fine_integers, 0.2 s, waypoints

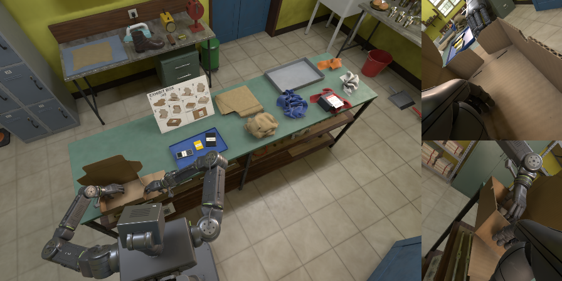R 421 25 854, 3 18 -98, 22 96 18, 81, tips 13 -11 103, 17 89 104, 4 88 106, -11 90 102, -24 88 86. L 479 255 834, 0 0 -100, -28 96 0, 50, tips 12 -10 104, 18 -74 105, 4 -72 104, -10 -77 102, -23 -78 90. Base. Camera -117 -182 2177, 51 -14 -85, -28 -96 -1
42119,2467,85397,3532,31004,2819,8060,1267,-1066,10320,1724,8875,10418,371,8833,10588,-1089,9026,10239,-2380,8797,8569,47930,25517,83439,-4414,31071,26,5001,1239,-1046,10408,1769,-7365,10504,370,-7248,10443,-1017,-7718,10205,-2284,-7773,9039,0,0,0

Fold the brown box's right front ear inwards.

44973,5041,85938,-1522,31347,2848,8060,1220,-1060,10356,1738,8836,10492,376,8982,10553,-1090,9054,10230,-2375,8802,8581,47834,25705,82180,-4400,31120,49,5608,1239,-546,10508,1769,-7465,10604,368,-7522,10550,-1023,-7764,10207,-2294,-7775,9038,6,-18,0
